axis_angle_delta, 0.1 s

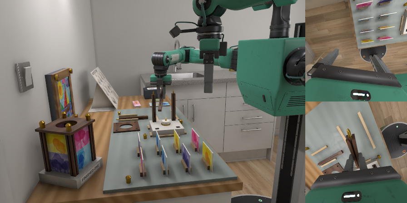R 499 -311 945, -4 -13 -99, -95 31 0, 17. L 464 294 1114, 0 0 -100, -34 -94 0, 110. Base. Camera 688 881 1225, -11 -96 -25, -99 12 -3

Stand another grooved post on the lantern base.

right position: 0.5 3.2 1.8; rotation: -0.45 0.10 0.89 13.5; gripper: 0.0
left position: 0.0 0.0 0.0
base: 0.0 0.0 0.0
